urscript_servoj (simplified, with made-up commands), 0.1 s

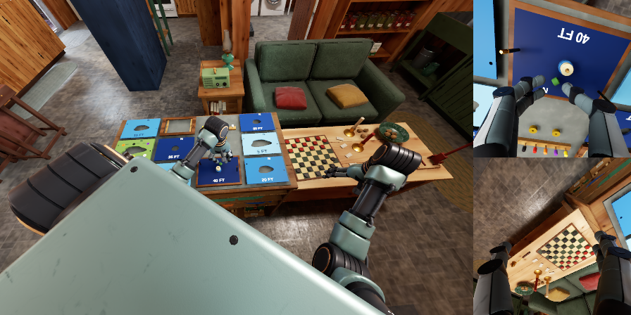R joints 22 -8 98 -8 -111 -91, 544 -197 176, 16 0 -99, 0 100 0, 126, tips 0 -75 146, 12 74 147, -12 74 147. L joints 1 17 107 18 -107 -39, 414 315 82, 0 0 -100, -72 69 0, 26, tips 0 24 146, 12 -18 146, -12 -19 147. Torso joints 780. Base. Head 32 58. Camera 112 36 757, 45 28 -85, 53 -85 0
right: servoj([0.3847, -0.1351, 1.7134, -0.1397, -1.9386, -1.5902])
right: rq_move(0)
right: set_thumb([0.000, -0.075, 0.146])
right: set_index([0.012, 0.074, 0.147])
right: set_middle([-0.012, 0.074, 0.147])
left: servoj([0.0093, 0.3031, 1.8672, 0.3150, -1.8635, -0.6739])
left: rq_move(203)
left: set_thumb([0.000, 0.024, 0.146])
left: set_index([0.012, -0.018, 0.146])
left: set_middle([-0.012, -0.019, 0.147])
set_torso([0.780])
set_base([0.000, 0.000, 0.0000])
set_head([0.5599, 1.0136])

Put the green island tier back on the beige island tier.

right: servoj([0.3848, -0.1333, 1.7127, -0.1374, -1.9384, -1.5896])
left: servoj([0.0074, 0.3026, 1.8645, 0.3149, -1.8578, -0.6734])
left: rq_move(212)
left: set_thumb([0.000, 0.020, 0.145])
left: set_index([0.012, -0.019, 0.146])
left: set_middle([-0.012, -0.019, 0.146])
set_base([0.000, 0.000, -0.0002])
